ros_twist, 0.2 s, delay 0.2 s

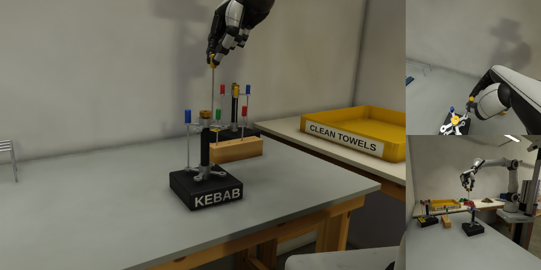R 615 224 358, -10 39 -92, 97 26 1, 2, tips 21 50 176, 22 82 178, 9 64 89, -14 61 79, -31 59 72. Camera -236 371 417, 95 -13 -30, -14 -99 1

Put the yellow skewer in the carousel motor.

twist: {linear: {x: -0.003, y: 0.001, z: -0.090}, angular: {x: 0.00, y: 0.00, z: 0.00}}
gripper: {position: 0.000}
thumb: {thumb_x: 0.000, thumb_y: 0.000, thumb_z: 0.000}
index: {index_x: 0.000, index_y: 0.000, index_z: 0.000}
middle: {middle_x: 0.000, middle_y: 0.000, middle_z: 0.000}
ring: {ring_x: 0.000, ring_y: 0.000, ring_z: 0.000}
little: {little_x: 0.000, little_y: 0.000, little_z: 0.000}
